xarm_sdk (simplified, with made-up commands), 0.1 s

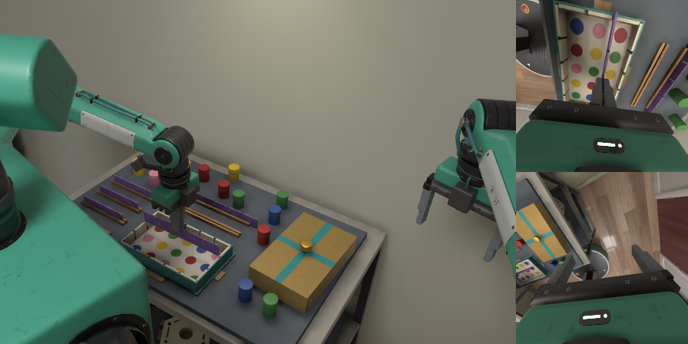R 646 -302 315, 0 0 -100, 0 -100 0, 110. L 477 231 88, -2 -4 -100, 98 22 -2, 2. Base. Camera -39 -472 858, 61 55 -58, 70 -72 5
right.set_servo_cartesian([646.2, -302.2, 315.3, 180.0, 0.1, 0.0])
right.set_gripper_position(850)
left.set_servo_cartesian([477.1, 231.0, 88.1, -178.6, 1.9, 102.7])
left.set_gripper_position(15)
base.move(0.0, 0.0, 0.0)

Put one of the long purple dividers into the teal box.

right.set_servo_cartesian([646.4, -301.8, 315.2, 179.9, 0.1, 0.0])
left.set_servo_cartesian([476.4, 231.7, 81.1, -178.8, 0.4, 102.6])
left.set_gripper_position(0)
